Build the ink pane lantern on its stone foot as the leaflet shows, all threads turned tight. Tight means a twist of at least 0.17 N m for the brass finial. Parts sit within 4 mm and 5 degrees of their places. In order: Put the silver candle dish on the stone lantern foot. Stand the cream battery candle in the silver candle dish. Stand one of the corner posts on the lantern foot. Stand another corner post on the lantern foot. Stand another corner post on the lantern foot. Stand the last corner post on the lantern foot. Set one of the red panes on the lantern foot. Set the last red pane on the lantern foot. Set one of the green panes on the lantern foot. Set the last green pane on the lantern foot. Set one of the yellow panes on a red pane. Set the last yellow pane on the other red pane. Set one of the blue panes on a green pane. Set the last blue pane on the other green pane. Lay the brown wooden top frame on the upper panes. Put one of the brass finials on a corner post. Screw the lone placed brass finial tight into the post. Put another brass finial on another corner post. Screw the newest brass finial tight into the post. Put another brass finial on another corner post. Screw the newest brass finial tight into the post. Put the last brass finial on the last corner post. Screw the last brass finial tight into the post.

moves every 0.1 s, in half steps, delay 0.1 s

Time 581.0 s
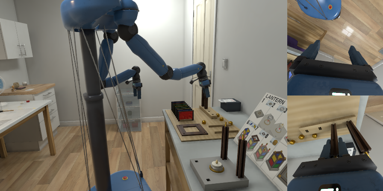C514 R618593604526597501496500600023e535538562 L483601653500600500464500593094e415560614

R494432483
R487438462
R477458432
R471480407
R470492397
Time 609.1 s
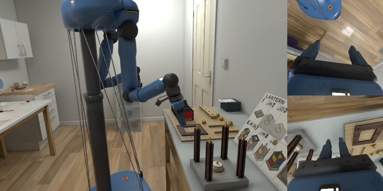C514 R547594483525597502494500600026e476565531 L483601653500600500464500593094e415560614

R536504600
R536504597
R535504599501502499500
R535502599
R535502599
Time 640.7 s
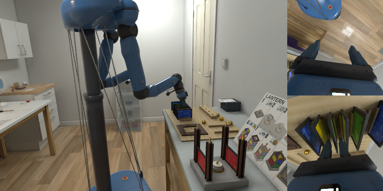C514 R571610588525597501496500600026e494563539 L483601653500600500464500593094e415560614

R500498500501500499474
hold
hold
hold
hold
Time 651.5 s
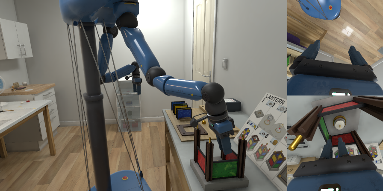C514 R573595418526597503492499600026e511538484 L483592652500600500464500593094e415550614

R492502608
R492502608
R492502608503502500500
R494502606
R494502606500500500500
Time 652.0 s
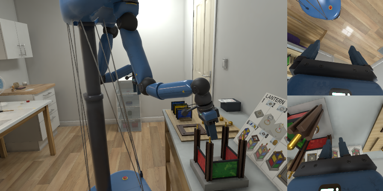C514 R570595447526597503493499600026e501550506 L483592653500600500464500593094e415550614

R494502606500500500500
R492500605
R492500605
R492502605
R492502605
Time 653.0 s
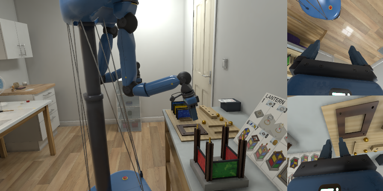C514 R567596506526597501494500600026e476555529 L483592653500600500464500593094e415550614

R499502603
R501500605
R502500606
R504502605
R504502605
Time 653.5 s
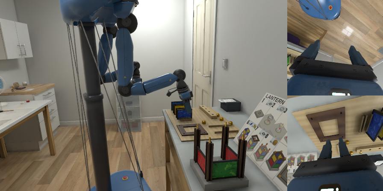C514 R566596535526597501494500600026e473555527 L483592653500600500464500593094e415550614

R505502606
R508500606
R508500606
R508500606500502500500
R511500606
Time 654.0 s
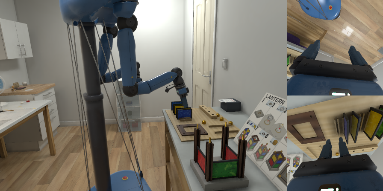C514 R567597565526597501495500600026e483555530 L483592653500600500464500593094e415550614

R511500606
R509500605
R509500599
R509500590
R508504575503500500500
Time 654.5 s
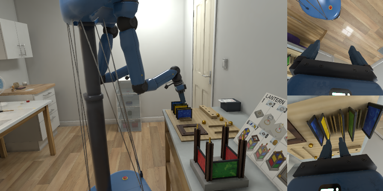C514 R569597593526597501495501600026e496553542 L483592653500600500464500593094e415550614

R506508559
R504510538
R502510518
R500506506
hold
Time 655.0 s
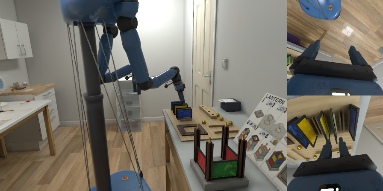C514 R571600605526597501495500600026e499551548 L483592653500600500464500593094e415550614

R500498500
hold
hold
R500522500
R500544500
R500548500
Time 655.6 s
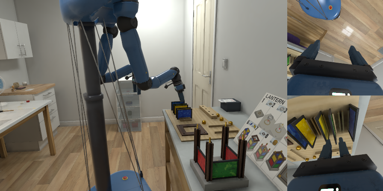C514 R571603605526597502495500600026e499551547 L483592653500600500464500593094e415550614

R499542501
R499524501500500500500
R500506500
hold
R499500499500500500474
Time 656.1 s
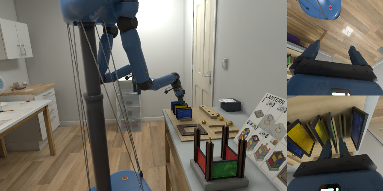C514 R571610605526597501495500600026e499551548 L483592653500600500464500593094e415550614

hold
hold
hold
hold
hold
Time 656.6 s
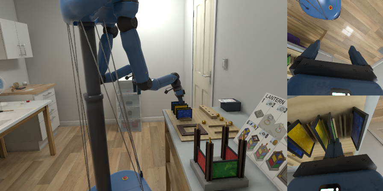C514 R570610605526597501495500600005e499551547 L483592653500600500464500593094e415550614

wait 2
R500470500
R501438499
R499414490
R497406475
R495414448
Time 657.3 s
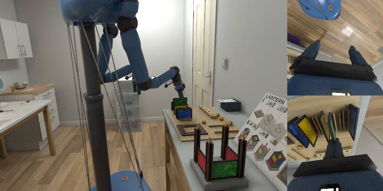C514 R570593603526597502495499600005e499551547 L483592653500600500464500593094e415550614

R494430424499500499500
R495446408
R496460398499498499500
R499472393499498499500
R502480393499500499500
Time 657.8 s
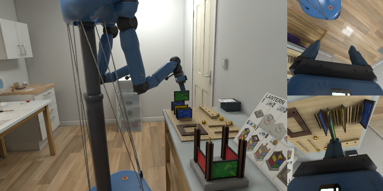C514 R569579578527596502494499600005e492554536 L483592653500600500464500593094e415550614

R506486391499500496500
R506490391
R508494390499500496500
R511496390
R511498390499500496500
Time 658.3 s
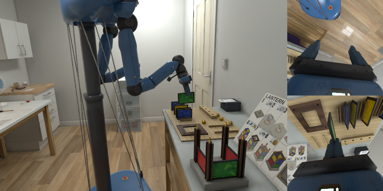C514 R571576547530595502494500600005e484555529 L483592653500600500464500593094e415550614

R511502390499500496500
R509504391499500496500
R512504391499500496500
R512504391
R513504390499500496500
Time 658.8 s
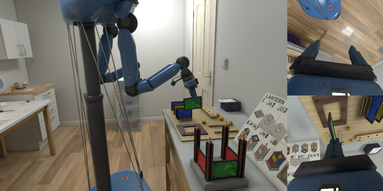C514 R574576517533594502493500600005e483555528 L483592653500600500464500593094e415550614

R513506390
R511504390500500497500
R509500391500500497500
R508498390
R506496391499500499500
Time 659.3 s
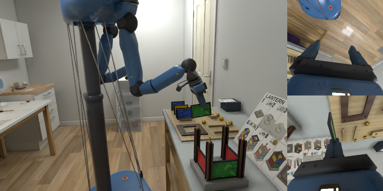C514 R577577487536593503493499600005e492554521 L483592653500600500464500593094e415550614

R504492391
R501486391499500499500
R499480393
R494474395499500501500
R488466398
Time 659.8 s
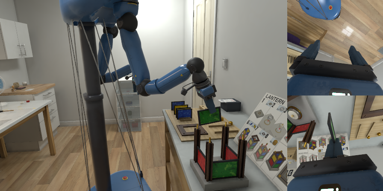C514 R577573457537593503492500600005e503550506 L483592653500600500464500593094e415550614

R481456408499500504500
R475452422499500507500
R477456438499500507500
R481464451499500507500
R486478466 L500500500
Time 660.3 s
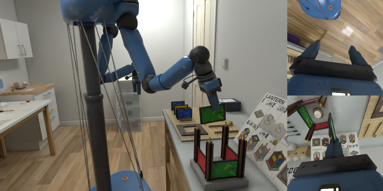C514 R572561436532595502492500600005e509542491 L483592653500600500464500593094e415550614

R490488479500500503500
hold
hold
hold
R500500500
hold
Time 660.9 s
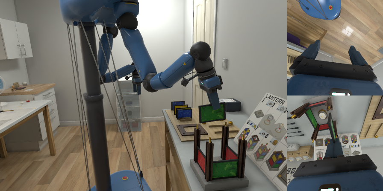C514 R570560434531595502492500600005e510541489 L483592653500600500464500593094e415550614

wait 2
R500520500501498499500
R500538500503498500500
R500534500
R499518499
R497508500
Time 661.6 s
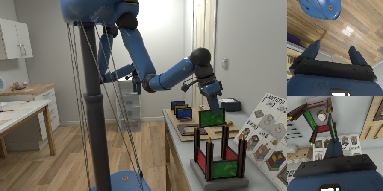C514 R570566433530595504491499600005e508542490 L483592652500600500464500593094e415550614

R496504499
R497506500
R499508501500498503500
R503510503499498507500
R507512504499500510500
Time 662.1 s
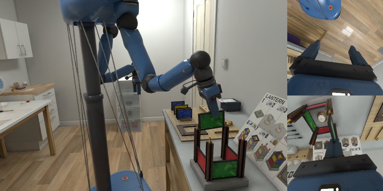C514 R570568433529596504490499600005e509542491 L483592653500600500464500593094e415550614

hold
hold
hold
hold
hold
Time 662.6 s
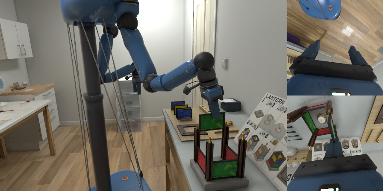C514 R571570434525597503491499600005e510542491 L483592653500600500464500593094e415550614

R501510496
R501526493
R501552496
R500578500
R500590503
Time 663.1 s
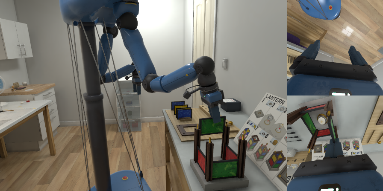C514 R571578433525597504491499600005e508543492 L483592653500600500464500593094e415550614

R500590503
R499590501
R499586501
R500558500
R503526500
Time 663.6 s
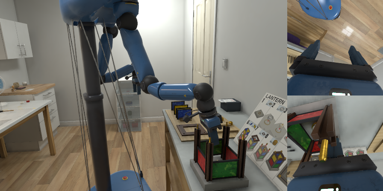C514 R571603434525597504491499600005e506544494 L483592653500600500464500593094e415550614

R503506500
hold
hold
hold
R501502499500500500500
hold
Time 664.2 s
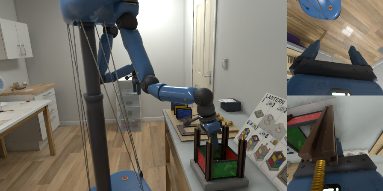C514 R571604433524597503491499600005e507544494 L483592653500600500464500593094e415550614

hold
R500500500
R500500500500500500517
hold
hold
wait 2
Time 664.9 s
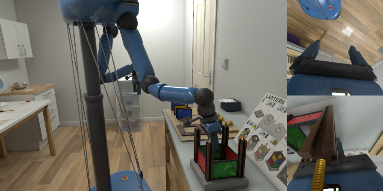C514 R571605433524597503491499600022e507544494 L483592653500600500464500593094e415550614

hold
hold
hold
R500476500501500496500
R500452506501500496504
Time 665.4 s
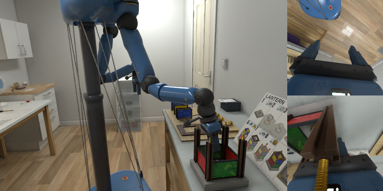C514 R571603433525597503491499600022e507544494 L483592653500600500464500593094e415550614

R499448527
R499454552
R501462579
R501468599500502500500
R501478607
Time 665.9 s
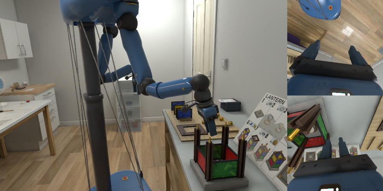C514 R571590450526597503492499600026e502550505 L483592652500600500464500593094e415550614

R499486609
R499494609
R499500609
R502504609500500500500
R502506609
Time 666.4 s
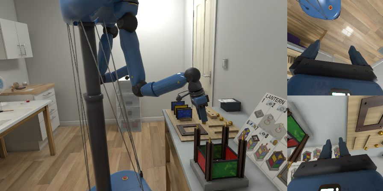C514 R571589480526597502492500600026e491554521 L483592652500600500464500593094e415550614

R499510609
R499514609
R501516607501502501500
R499516606
R499516606501500499500
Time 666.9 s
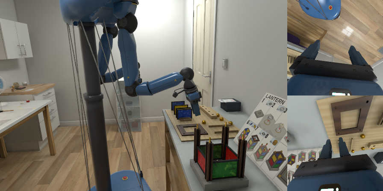C514 R571592510525597502493500600026e481555528 L483592653500600500464500593094e415550614

R502514606
R502512609
R499512609
R499512609500502500500
R502510609
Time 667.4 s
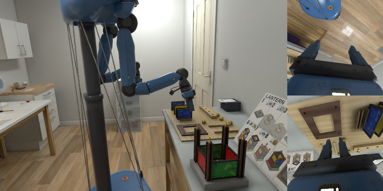C514 R571596540526597501494501600026e478555528 L483592653500600500464500593094e415550614

R502506609
R502506609
R502504603
R502504598
R501506582
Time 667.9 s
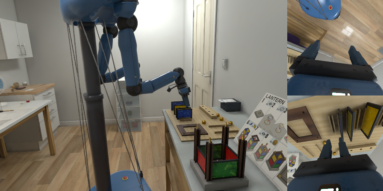C514 R571597569526597501494501600026e486555531 L483592653500600500464500593094e415550614

R502508564501502501500
R502510541
R500510523
R500506508
hold
